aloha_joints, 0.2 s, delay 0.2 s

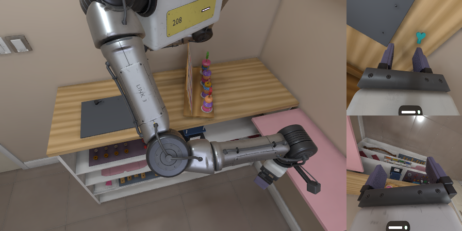R joints 43 14 -63 82 44 -93 55, 506 -42 1081, 0 0 -100, 0 -100 0, 94. L joints -25 19 -117 85 142 72 34, -324 42 956, -1 -21 -98, -100 4 0, 46. Torso joints 662. Base. Camera 486 -460 1679, -46 45 -76, 69 73 1
[-0.445, 0.333, -2.034, 1.485, 2.472, 1.251, 0.594, 0.49, 0.752, 0.246, -1.097, 1.433, 0.762, -1.626, 0.965, 1.00, 0.662, 0.000, 0.000, 0.000]

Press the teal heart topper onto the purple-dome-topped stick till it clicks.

[-0.619, 0.102, -1.895, 1.007, 2.479, 1.220, 0.717, 0.49, 0.751, 0.245, -1.098, 1.431, 0.760, -1.623, 0.965, 1.00, 0.663, 0.000, 0.000, 0.000]
